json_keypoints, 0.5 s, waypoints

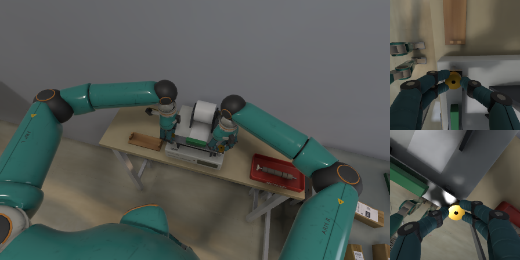R 493 -107 911, -1 0 -100, 62 -79 -1, 16, tips 0 -17 145, 12 15 146, -12 17 146. L 493 90 912, 1 -1 -100, 100 -6 1, 16, tips 0 16 144, 12 -16 146, -12 -17 146. Base. Camera 107 -89 1586, 54 12 -84, 27 -96 4
{"right": {"points": [494.2, -108.1, 1031.1, 482.3, -93.2, 911.2, 504.7, -121.8, 911.0], "thumb": [0.0, -17.4, 145.0], "index": [11.5, 14.9, 145.8], "middle": [-11.5, 17.0, 146.5]}, "left": {"points": [491.1, 91.9, 1031.5, 510.6, 89.3, 911.8, 475.0, 91.3, 911.2], "thumb": [0.0, 16.4, 144.4], "index": [11.5, -16.1, 146.2], "middle": [-11.5, -16.5, 146.1]}, "base": [0.0, 0.0, 0.000]}

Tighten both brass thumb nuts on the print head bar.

{"right": {"points": [494.7, -110.2, 1031.5, 497.7, -89.7, 911.4, 489.4, -130.5, 911.5], "thumb": [0.0, -20.9, 145.2], "index": [11.5, 18.3, 145.7], "middle": [-11.5, 20.0, 146.4]}, "left": {"points": [490.6, 90.4, 1032.5, 504.9, 72.6, 912.9, 480.2, 105.2, 912.1], "thumb": [0.0, 19.9, 144.4], "index": [11.5, -19.4, 146.2], "middle": [-11.5, -19.9, 146.1]}}
